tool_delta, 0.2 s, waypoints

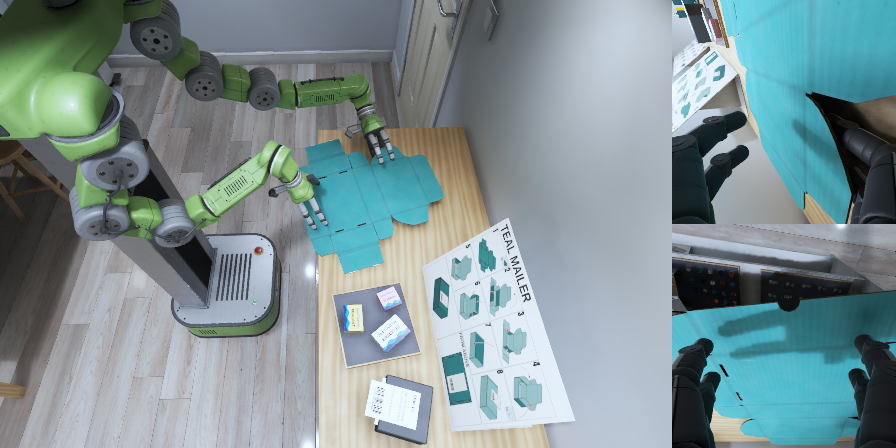R -68 968 648, 35 93 9, -18 -2 98, 126, tips 18 -74 147, 18 74 147, -18 74 147, -18 -74 147. L 155 964 814, 36 50 -79, 1 85 53, 70, tips 18 43 147, 18 -43 146, -18 -43 146, -18 43 147. Base. Camera 1867, 0 86 51, 100 1 0

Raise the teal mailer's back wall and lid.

R476499507499481495500t500500500i500500500m500500500r500500500 L500500500500500500501i500500500m500500500r500500500 B500500500
